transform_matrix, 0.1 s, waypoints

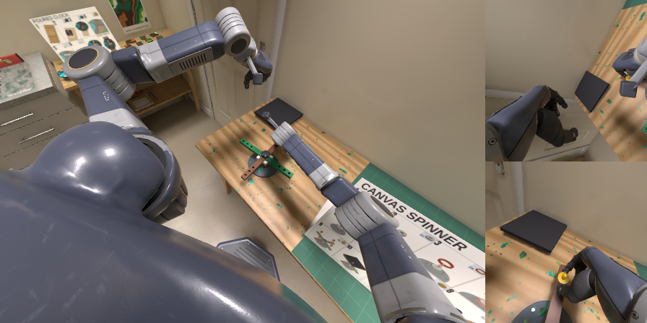R 597 174 88, 11 29 -95, 97 -26 3, 11, tips 15 29 124, 15 65 125, 7 45 63, -10 43 56, -22 42 51. L 581 319 330, 20 36 -91, -89 46 -1, 30, tips 15 -16 124, 15 -77 125, 6 -44 74, -10 -40 66, -21 -39 60. Base. Head 34 57. Camera 92 42 676, 44 30 -84, 56 -83 0
right matrix: 0.234 0.966 0.107 0.597 0.922 -0.255 0.289 0.174 0.307 0.031 -0.951 0.088; gripper: 0.011; thumb: 0.015 0.029 0.124; index: 0.015 0.065 0.125; middle: 0.007 0.045 0.063; ring: -0.010 0.043 0.056; little: -0.022 0.042 0.051
left matrix: -0.415 -0.887 0.203 0.581 -0.808 0.462 0.365 0.319 -0.417 -0.013 -0.909 0.330; gripper: 0.030; thumb: 0.015 -0.016 0.124; index: 0.015 -0.077 0.125; middle: 0.006 -0.044 0.074; ring: -0.010 -0.040 0.066; little: -0.021 -0.039 0.060
base: 0.000 0.000 0.000
head: 0.596 1.000

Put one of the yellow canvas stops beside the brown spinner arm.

right matrix: 0.232 0.967 0.108 0.597 0.921 -0.254 0.294 0.174 0.311 0.031 -0.950 0.085; gripper: 0.000; thumb: 0.016 0.037 0.122; index: 0.017 0.055 0.123
left matrix: -0.421 -0.884 0.204 0.582 -0.805 0.467 0.365 0.320 -0.418 -0.011 -0.909 0.330; thumb: 0.016 -0.016 0.124; middle: 0.006 -0.044 0.073; ring: -0.010 -0.039 0.065
head: 0.592 0.996
